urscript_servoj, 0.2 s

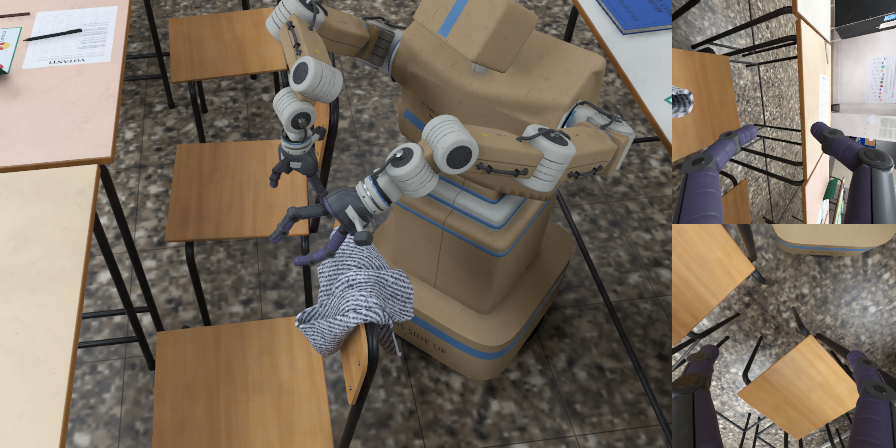R joints 145 12 -114 79 -84 40 61, 482 -184 710, 0 0 -100, 0 100 0, 126, tips 0 -74 146, 0 74 147. L joints 133 -2 -82 35 -55 4 -88, 711 -5 895, 70 -51 -50, 33 -38 86, 54, tips 0 35 146, 0 -35 147. Torso joints 118. Camera 1250 523 1800, -52 -41 -75, -61 79 -1
servoj([2.5372, 0.2108, -1.9963, 1.3841, -1.4646, 0.6935, 1.0630]) # right
rq_move(0) # right
set_thumb([0.000, -0.074, 0.146]) # right
set_index([0.000, 0.074, 0.147]) # right
servoj([2.3200, -0.0312, -1.4342, 0.6178, -0.9611, 0.0690, -1.5292]) # left
rq_move(147) # left
set_thumb([0.000, 0.035, 0.146]) # left
set_index([0.000, -0.035, 0.147]) # left
set_torso([0.118])

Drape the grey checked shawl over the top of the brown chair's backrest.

servoj([2.3254, -0.0180, -1.4269, 0.6398, -0.9624, 0.0579, -1.5259]) # left
rq_move(146) # left
